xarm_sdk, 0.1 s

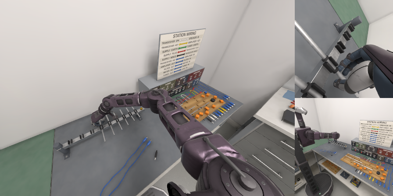R 575 54 929, 26 1 -96, -4 100 0, 15, tips 13 26 105, 21 53 106, 5 54 105, -8 35 50, -18 34 45. Base. Head -28 42. Camera 126 -41 1461, 65 -35 -67, -47 -88 0
arm.set_servo_cartesian([574.7, 53.8, 929.0, 179.8, 15.3, -178.1])
arm.set_gripper_position(157)
arm.move_thumb(12.9, 26.2, 104.8)
arm.move_index(20.8, 53.2, 105.6)
arm.move_middle(5.4, 54.2, 105.3)
arm.move_ring(-8.0, 34.8, 49.7)
arm.move_little(-17.9, 33.6, 44.6)
base.move(0.0, 0.0, 0.0)
head.move(-28.1, 42.1)

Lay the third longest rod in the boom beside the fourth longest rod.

arm.set_servo_cartesian([574.5, 54.2, 929.1, 179.7, 15.3, -178.0])
arm.set_gripper_position(177)
arm.move_thumb(13.0, 24.1, 104.8)
arm.move_index(19.7, 54.1, 105.6)
arm.move_middle(5.4, 53.9, 105.2)
arm.move_ring(-8.0, 34.7, 52.8)
arm.move_little(-17.8, 32.6, 48.3)
base.move(0.0, -0.1, 0.0)
head.move(-27.9, 42.1)
